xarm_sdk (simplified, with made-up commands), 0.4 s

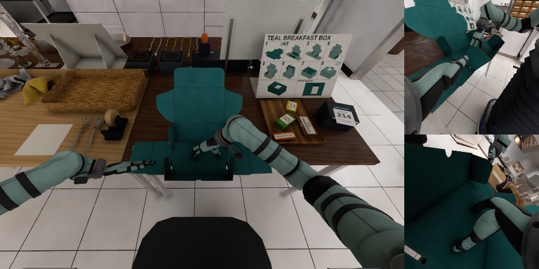R 419 -17 792, 1 3 -100, -1 100 3, 81, tips 13 -11 102, 18 89 104, 3 90 105. L 297 226 825, -51 -56 -66, -78 62 8, 24, tips 46 -87 63, 22 -120 83, 4 -129 86. Base. Head 0 47. Camera 138 1 1350, 57 0 -82, 0 -100 0
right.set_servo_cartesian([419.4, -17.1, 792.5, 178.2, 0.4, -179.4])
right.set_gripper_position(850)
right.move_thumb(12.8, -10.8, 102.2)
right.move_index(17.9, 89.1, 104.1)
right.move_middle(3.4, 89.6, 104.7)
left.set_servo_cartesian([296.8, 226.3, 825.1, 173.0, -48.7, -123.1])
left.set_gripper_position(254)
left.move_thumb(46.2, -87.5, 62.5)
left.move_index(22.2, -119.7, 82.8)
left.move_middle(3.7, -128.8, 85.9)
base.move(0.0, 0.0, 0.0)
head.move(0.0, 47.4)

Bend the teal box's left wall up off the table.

right.set_servo_cartesian([419.0, -17.5, 786.3, 177.8, 0.2, -179.6])
right.set_gripper_position(768)
right.move_thumb(14.6, -5.6, 103.6)
right.move_index(17.9, 89.4, 104.1)
right.move_middle(3.4, 87.6, 105.7)
left.set_servo_cartesian([283.1, 251.2, 815.2, 183.2, -42.3, -124.7])
left.set_gripper_position(244)
left.move_index(22.0, -120.8, 80.9)
left.move_middle(3.5, -129.1, 86.0)
